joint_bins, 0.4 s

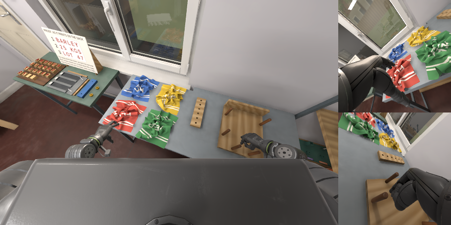R joints -54 39 29 116 73 -44 -42, 254 -399 139, 0 0 -100, 90 43 0, 0, tips 18 37 67, 15 40 105, 5 36 63, -8 33 55, -19 32 50. L joints -44 17 18 132 35 -43 -14, 306 297 168, 21 -3 -98, -97 13 -21, 81, tips 13 11 103, 20 -89 104, 5 -90 105, -8 -33 56, -18 -33 50. Torso joints 850. Base. Head 0 62. Camera 113 -1 762, 47 0 -88, 0 -100 0

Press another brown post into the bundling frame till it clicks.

139 121 120 114 128 128 114 0 128 128 128 128 128 128 128 128 128 128 128 128 128 128 128 128 127 127 128 127 128 128 255 128 128 128 128 128 128 128 128 128 128 128 128 128 128 128 129 128 128 128 128 128
